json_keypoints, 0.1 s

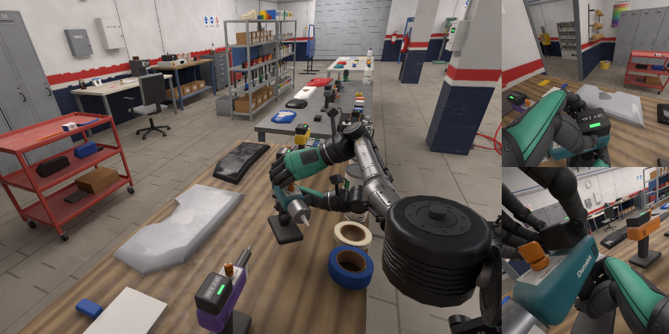R 568 -183 1033, 69 52 -50, 65 -75 12, 31, tips 15 20 124, 21 65 125, 4 67 125, -13 67 121, -28 65 109. L 562 -192 1160, 47 -38 -80, -75 -64 -14, 47, tips 16 -14 125, 21 -76 125, 3 -76 125, -12 -76 121, -28 -71 109. Camera 393 415 1526, 36 -80 -48, -92 -39 -4
{"right": {"points": [485.3, -246.1, 1093.8, 551.2, -164.4, 1030.4, 584.6, -202.5, 1036.6], "thumb": [14.7, 20.4, 124.5], "index": [20.8, 65.3, 124.8], "middle": [3.6, 67.5, 124.9], "ring": [-13.1, 66.9, 121.5], "little": [-28.2, 64.8, 109.3]}, "left": {"points": [506.2, -146.9, 1255.4, 537.4, -213.7, 1155.1, 587.5, -170.9, 1164.1], "thumb": [15.5, -14.1, 124.5], "index": [21.1, -75.7, 125.4], "middle": [2.9, -75.6, 125.3], "ring": [-12.4, -75.8, 121.3], "little": [-27.7, -70.9, 109.2]}}

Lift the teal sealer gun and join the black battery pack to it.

{"right": {"points": [484.3, -246.1, 1099.5, 555.2, -169.9, 1037.1, 578.8, -196.8, 1041.5], "thumb": [20.4, 56.3, 112.4], "index": [20.4, 50.5, 119.9], "middle": [4.5, 58.0, 121.8], "ring": [-12.1, 61.7, 120.6], "little": [-27.2, 63.5, 109.1]}, "left": {"points": [504.9, -146.5, 1247.4, 541.1, -208.5, 1147.8, 580.0, -175.2, 1154.6], "thumb": [17.5, -49.4, 114.5], "index": [20.2, -56.6, 121.2], "middle": [3.3, -63.8, 122.3], "ring": [-12.2, -70.9, 121.1], "little": [-27.7, -70.7, 109.2]}}
